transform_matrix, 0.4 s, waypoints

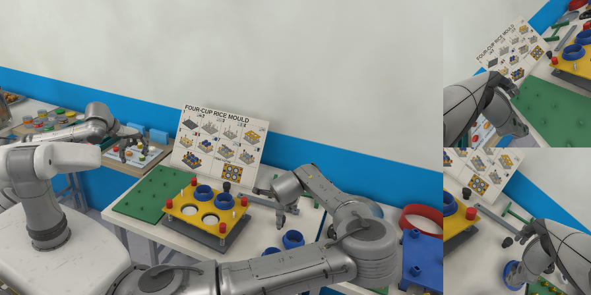R 660 -263 116, 0 1 -100, 99 11 0, 75, tips 11 6 134, 26 96 135, 7 96 135, -11 43 71. L 594 331 187, 0 -1 -100, -96 26 0, 71, tips 12 -7 134, 26 -94 136, 7 -94 135, -10 -44 71. Base. Camera -171 -496 893, 74 42 -52, 51 -86 3
right matrix: -0.107 0.994 0.003 0.660 0.994 0.107 0.006 -0.263 0.006 0.003 -1.000 0.116; gripper: 0.075; thumb: 0.011 0.006 0.134; index: 0.026 0.096 0.135; middle: 0.007 0.096 0.135; ring: -0.011 0.043 0.071
left matrix: -0.264 -0.964 0.002 0.594 -0.964 0.264 -0.006 0.331 0.005 -0.004 -1.000 0.187; gripper: 0.071; thumb: 0.012 -0.007 0.134; index: 0.026 -0.094 0.136; middle: 0.007 -0.094 0.135; ring: -0.010 -0.044 0.071
base: 0.000 0.000 0.000

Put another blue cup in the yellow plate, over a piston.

right matrix: -0.091 0.996 0.001 0.662 0.996 0.091 0.006 -0.317 0.006 0.002 -1.000 0.081; gripper: 0.076; thumb: 0.011 0.005 0.134
left matrix: -0.264 -0.964 0.002 0.594 -0.964 0.264 -0.005 0.331 0.004 -0.003 -1.000 0.187; thumb: 0.011 -0.008 0.134; middle: 0.007 -0.095 0.135
